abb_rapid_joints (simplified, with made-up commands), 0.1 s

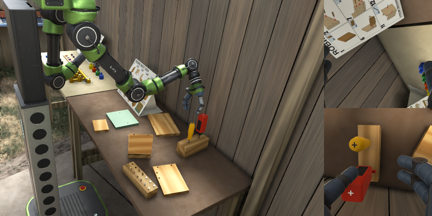R joints 5 34 79 -47 -102 -126, 628 -365 1098, -18 -13 -98, -22 97 -8, 55, tips 0 -37 146, 12 35 146, -12 35 147. L joints 21 -13 137 -24 -101 -48, 443 397 1101, 74 20 -64, -63 55 -56, 126, tips 0 75 145, 12 -74 147, -12 -74 147. Torso joints 759. Base. Camera -261 -1284 1781, 52 70 -48, 83 -54 11
T_ROB_R: MoveAbsJ [4.8,34.3,78.7,-47.3,-102.3,-126.5], v10, fine, tool0;
T_ROB_R: g_MoveTo 54.7;
T_ROB_R: Set_thumb [0.0,-36.7,145.8];
T_ROB_R: Set_index [11.5,35.0,146.4];
T_ROB_R: Set_middle [-11.5,35.2,146.7];
T_ROB_L: MoveAbsJ [21.4,-13.3,136.8,-24.4,-100.8,-47.6], v10, fine, tool0;
T_ROB_L: g_MoveTo 126.1;
T_ROB_L: Set_thumb [0.0,75.2,145.4];
T_ROB_L: Set_index [11.5,-74.1,146.5];
T_ROB_L: Set_middle [-11.5,-74.1,146.5];
Set_torso [758.7];
Set_base [0.0,0.0,0.0];

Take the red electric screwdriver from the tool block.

T_ROB_R: MoveAbsJ [10.5,39.9,73.6,-39.9,-98.2,-119.5], v300, fine, tool0;
T_ROB_R: Set_thumb [0.0,-36.7,145.3];
T_ROB_R: Set_index [11.5,35.2,146.6];
T_ROB_R: Set_middle [-11.5,35.3,146.4];
T_ROB_L: MoveAbsJ [21.4,-13.3,136.9,-24.4,-100.8,-47.6], v10, fine, tool0;
